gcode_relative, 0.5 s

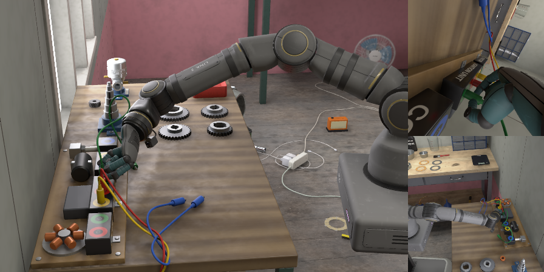R 681 137 61, 79 38 -48, -44 90 -1, 2, tips 15 28 90, 15 48 91, 5 38 53. Camera 371 1163 645, 9 -90 -43, -100 -9 0

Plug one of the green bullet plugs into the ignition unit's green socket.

G91 G1 X0.0 Y0.0 Z0.0 A0.0 B0.0 C0.0 S8.9
M100 (thumb) -1.0 -13.2 2.7
M100 (index) -1.3 13.7 4.7
